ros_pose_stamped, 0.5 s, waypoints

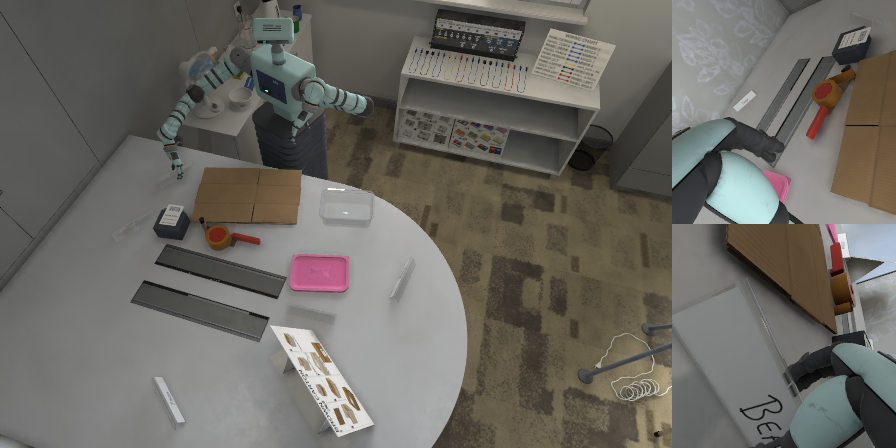R 640 -176 1071, 36 -9 -93, 24 97 0, 58, tips 13 4 105, 18 74 106, 4 74 105. L 326 421 1435, 0 0 -100, -100 0 0, 81, tips 13 10 103, 18 -89 104, 3 -90 105. Base. Camera 1323 1396 2758, -45 -36 -82, -61 79 -2
right_pose: {position: {x: 0.6396, y: -0.1759, z: 1.0712}, orientation: {x: 0.121, y: 0.975, z: -0.023, w: 0.186}}
right_gripper: {position: 0.0579}
right_thumb: {thumb_x: 0.0127, thumb_y: 0.0040, thumb_z: 0.1046}
right_index: {index_x: 0.0176, index_y: 0.0745, index_z: 0.1055}
right_middle: {middle_x: 0.0035, middle_y: 0.0745, middle_z: 0.1052}
left_pose: {position: {x: 0.3262, y: 0.4207, z: 1.4346}, orientation: {x: -0.707, y: 0.708, z: 0.000, w: 0.001}}
left_gripper: {position: 0.0806}
left_thumb: {thumb_x: 0.0127, thumb_y: 0.0103, thumb_z: 0.1033}
left_index: {index_x: 0.0178, index_y: -0.0890, index_z: 0.1043}
left_middle: {middle_x: 0.0035, middle_y: -0.0895, middle_z: 0.1053}
base: {forward: 0.0000, left: 0.0000, turn_left: 0.000}

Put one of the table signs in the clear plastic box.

right_pose: {position: {x: 0.6396, y: -0.1759, z: 1.0592}, orientation: {x: 0.121, y: 0.975, z: -0.023, w: 0.186}}
right_gripper: {position: 0.0582}
right_thumb: {thumb_x: 0.0129, thumb_y: 0.0036, thumb_z: 0.1046}
right_index: {index_x: 0.0176, index_y: 0.0737, index_z: 0.1055}
right_middle: {middle_x: 0.0035, middle_y: 0.0733, middle_z: 0.1052}
left_pose: {position: {x: 0.3262, y: 0.4207, z: 1.4346}, orientation: {x: -0.707, y: 0.707, z: 0.000, w: 0.000}}
